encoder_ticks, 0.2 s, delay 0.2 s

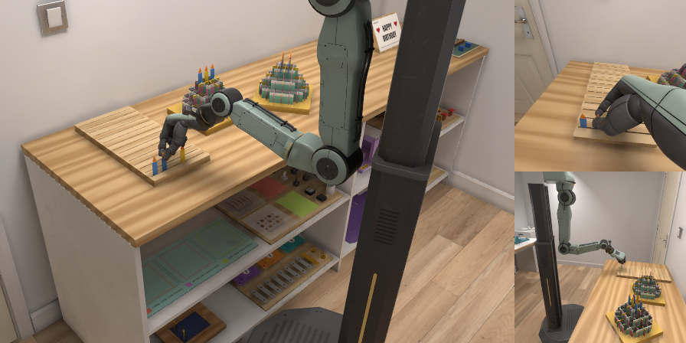R joints 14 -12 116 10 -58 30, 540 -33 82, 30 41 -86, 82 -58 1, 0, tips 20 45 148, 22 69 150, 8 52 89, -13 48 79. Torso joints 737. Base. Camera -168 1098 914, 29 -78 -56, -93 -37 4
2205,1908,3368,2165,1389,2387,0,20,45,148,22,69,150,8,52,89,-13,48,79,737,0,0,2048

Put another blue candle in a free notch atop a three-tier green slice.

2205,1909,3375,2164,1381,2389,0,20,50,148,22,63,149,8,52,88,-13,48,79,737,0,0,2048
